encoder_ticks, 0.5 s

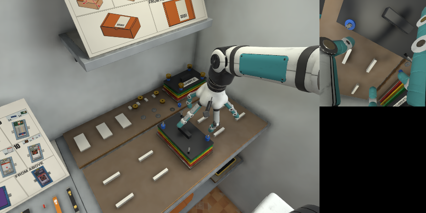R joints 17 -3 118 3 58 5, 477 -115 119, 12 1 -99, 91 -40 11, 113, tips 0 -65 146, 111 -36 131, 38 52 147, -37 52 146, -113 -36 129. Torso joints 534. Base. Camera 186 309 648, 57 -42 -70, -60 -80 -1
2242,2015,3393,2084,2709,2104,113,0,-65,146,111,-36,131,38,52,147,-37,52,146,-113,-36,129,534,0,0,2048

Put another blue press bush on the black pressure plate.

2264,2056,3361,2106,2655,2363,142,0,-80,147,113,-37,129,46,63,147,-46,63,146,-112,-37,129,534,0,0,2048
